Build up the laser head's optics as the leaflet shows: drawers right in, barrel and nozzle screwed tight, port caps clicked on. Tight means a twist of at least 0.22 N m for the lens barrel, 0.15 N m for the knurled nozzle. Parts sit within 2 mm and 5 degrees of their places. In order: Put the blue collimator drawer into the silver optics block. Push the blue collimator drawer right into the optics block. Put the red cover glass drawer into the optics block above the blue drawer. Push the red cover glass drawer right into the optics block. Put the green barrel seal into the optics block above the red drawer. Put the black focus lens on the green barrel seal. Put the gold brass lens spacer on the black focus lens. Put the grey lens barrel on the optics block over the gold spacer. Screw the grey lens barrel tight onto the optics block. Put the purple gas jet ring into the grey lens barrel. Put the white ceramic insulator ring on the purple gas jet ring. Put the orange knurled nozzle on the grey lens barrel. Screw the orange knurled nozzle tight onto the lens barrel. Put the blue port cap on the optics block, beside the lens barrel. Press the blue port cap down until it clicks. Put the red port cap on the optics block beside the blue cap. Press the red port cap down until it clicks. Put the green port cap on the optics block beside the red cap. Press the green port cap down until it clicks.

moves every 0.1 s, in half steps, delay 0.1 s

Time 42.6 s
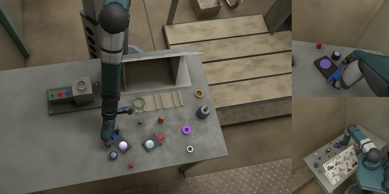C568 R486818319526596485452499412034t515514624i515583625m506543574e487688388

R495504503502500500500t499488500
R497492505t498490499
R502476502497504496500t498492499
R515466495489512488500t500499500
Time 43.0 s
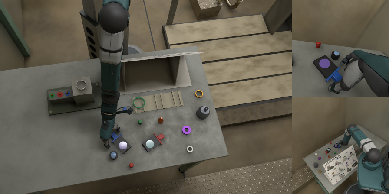C568 R486815320527595484450500414050t514501624i515588625m506543574e487685388

R529474492486518480500t501503500
R529508494488518480500t501505500
R520536496491512486500
R510538498
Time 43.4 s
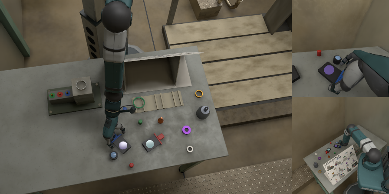C568 R491816318536589473441500420045t515505624i515588625m506543574e490688388

R502526500
R500514500
R500512502500500500500t499501501
hold
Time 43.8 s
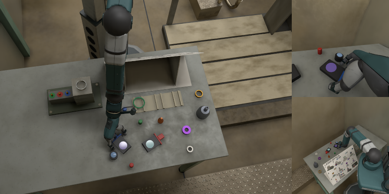C568 R492818318537589473440500420045t516506624i515588625m506543574e490691388

Rt498500501
Ri499499501
hold
hold
Ri500498500
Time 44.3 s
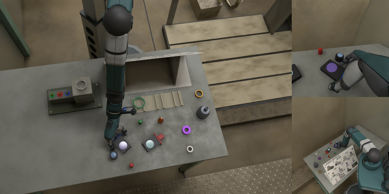C568 R492818318537589472440500420045t517506625i515587626m506543574e490691388

Rt499506500i500494500m500500498
Rt499510500i500491500m500500497
R498512502t499508500i500492500m500500497
R504514499503496504500m500500497
R510514498506492507500t498506500i500494500m500500497
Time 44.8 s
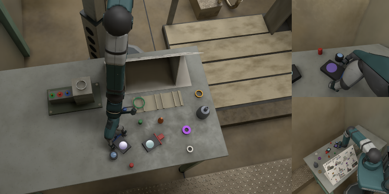C568 R492818318536589473441500419039t517509625i515583626m506544571e490691388

R515514495506486509500t498506500m500500497
R519514494506486511500t498506500i500495500m500500497
R515514495506488509500t499506499i500495499m500500497
R509516496504490507500t499506499i500495499m500500497
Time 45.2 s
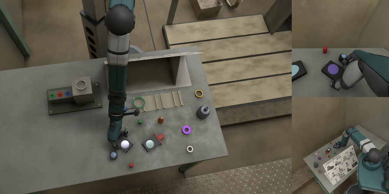C568 R495818317533592481449500414032t515514624i515578626m506544567e492690387

R504516497m500501498
Rt501504500i500498500m500501500
Rt501503501i500499500m500500502
Rt501502501m500499503
Rm500499504
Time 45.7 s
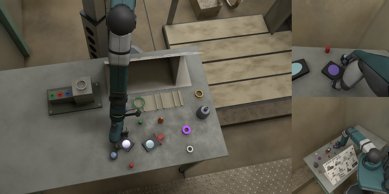C568 R496818316532593482451500413031t514515624i515578625m506544567e493690387

Rt501501500i501500500
Rm500500503
hold
R502502498500500500500t502501501m500500502
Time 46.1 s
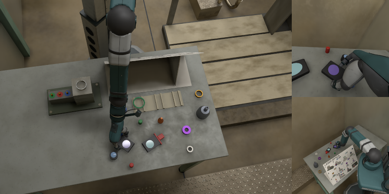C568 R496818316532593483451500413031t513515623i516578625m506543571e493690387

Ri499500500
hold
hold
hold
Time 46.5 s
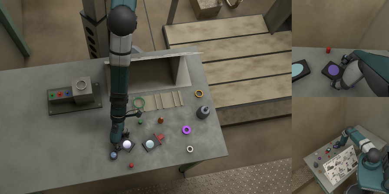C568 R497818316532593483451501413031t516515624i515579625m506543572e493689387

hold
R500500500
hold
Rm500500501
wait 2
R498504500t499500500
R496510503t499497500i500503500
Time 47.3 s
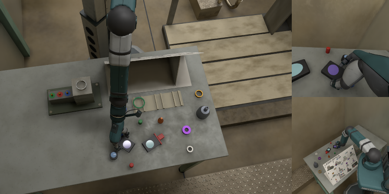C568 R497818316532593482451500413032t516514625i515578625m506543573e493690387

R495514503t499494500i500506500m500500501
Rt499493500i500508500
R499514504500500500500t498493500i500508500
R499514504t496492500i499508500
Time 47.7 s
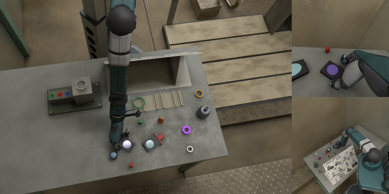C568 R496818316532593482451500413036t518512624i516584625m506543574e493690387

Rt496492500i499507500
Rt495491499
Rt495490499
Rt494491499
